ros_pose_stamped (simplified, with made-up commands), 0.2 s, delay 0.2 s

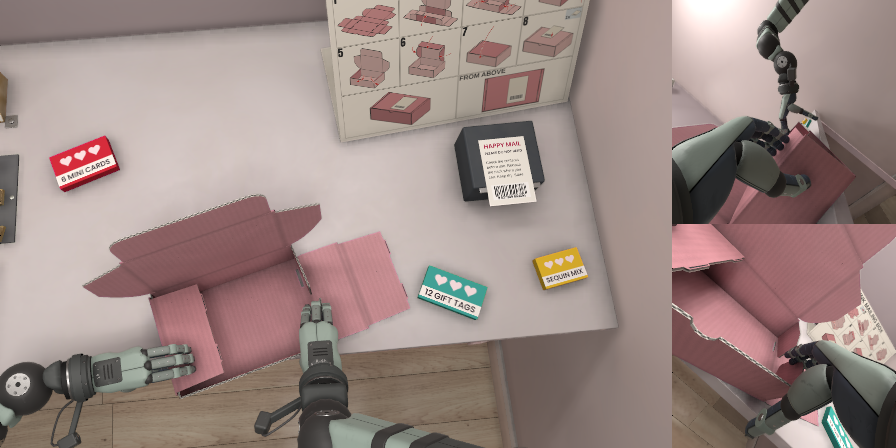R 520 -99 851, 13 1 -99, 99 2 13, 81, tips 12 -12 103, 18 91 103, 4 90 105, -11 90 102. L 489 107 870, 10 -64 -76, -11 76 -64, 48, tips 13 -9 104, 18 -70 105, 4 -70 105, -10 -70 102. Base. Camera 453 -122 1785, 26 -2 -97, -6 -100 1
right_pose: {position: {x: 0.5198, y: -0.0985, z: 0.8510}, orientation: {x: 0.699, y: 0.712, z: 0.047, w: 0.042}}
right_gripper: {position: 0.0806}
right_thumb: {thumb_x: 0.0125, thumb_y: -0.0124, thumb_z: 0.1025}
right_index: {index_x: 0.0176, index_y: 0.0908, index_z: 0.1033}
right_middle: {middle_x: 0.0035, middle_y: 0.0902, middle_z: 0.1049}
right_ring: {ring_x: -0.0105, ring_y: 0.0900, ring_z: 0.1016}
left_pose: {position: {x: 0.4886, y: 0.1074, z: 0.8696}, orientation: {x: -0.070, y: 0.937, z: -0.342, w: 0.028}}
left_gripper: {position: 0.0481}
left_thumb: {thumb_x: 0.0125, thumb_y: -0.0090, thumb_z: 0.1043}
left_index: {index_x: 0.0182, index_y: -0.0697, index_z: 0.1048}
left_middle: {middle_x: 0.0035, middle_y: -0.0695, middle_z: 0.1053}
left_ring: {ring_x: -0.0104, ring_y: -0.0698, ring_z: 0.1021}
base: {forward: 0.0000, left: 0.0000, turn_left: 0.000}

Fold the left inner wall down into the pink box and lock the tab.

right_pose: {position: {x: 0.5256, y: -0.0956, z: 0.8831}, orientation: {x: 0.699, y: 0.712, z: 0.047, w: 0.042}}
right_thumb: {thumb_x: 0.0125, thumb_y: -0.0084, thumb_z: 0.1035}
right_index: {index_x: 0.0175, index_y: 0.0900, index_z: 0.1037}
right_middle: {middle_x: 0.0035, middle_y: 0.0899, middle_z: 0.1057}
right_ring: {ring_x: -0.0105, ring_y: 0.0902, ring_z: 0.1026}
left_pose: {position: {x: 0.4884, y: 0.1073, z: 0.8690}, orientation: {x: -0.070, y: 0.937, z: -0.341, w: 0.027}}
left_gripper: {position: 0.0473}
left_thumb: {thumb_x: 0.0127, thumb_y: -0.0094, thumb_z: 0.1051}
left_index: {index_x: 0.0182, index_y: -0.0698, index_z: 0.1048}
left_middle: {middle_x: 0.0035, middle_y: -0.0683, middle_z: 0.1051}
left_ring: {ring_x: -0.0104, ring_y: -0.0692, ring_z: 0.1022}
base: {forward: 0.0001, left: 0.0000, turn_left: 0.000}
